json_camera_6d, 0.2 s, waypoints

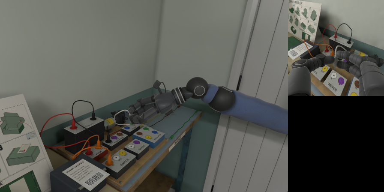R -51 76 724, -90 40 16, 2 -33 94, 3, tips 0 -15 158, 15 9 161, -15 13 160. Base. Camera 1304, 8 -94 -33
{"arm": {"position": [-0.051, 0.076, 0.724], "rotation": [-0.426, -0.855, -0.295, 0.017, -0.333, 0.943], "gripper": 0.003, "thumb": [0.000, -0.015, 0.158], "index": [0.015, 0.009, 0.161], "middle": [-0.015, 0.013, 0.160]}, "base": [0.000, 0.000, 0.000]}

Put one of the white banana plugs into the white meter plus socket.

{"arm": {"position": [-0.064, 0.144, 0.745], "rotation": [-0.426, -0.851, -0.307, -0.013, -0.334, 0.943], "gripper": 0.000, "thumb": [0.000, -0.009, 0.155], "index": [0.015, 0.003, 0.157], "middle": [-0.015, 0.008, 0.157]}, "base": [0.000, 0.000, 0.000]}
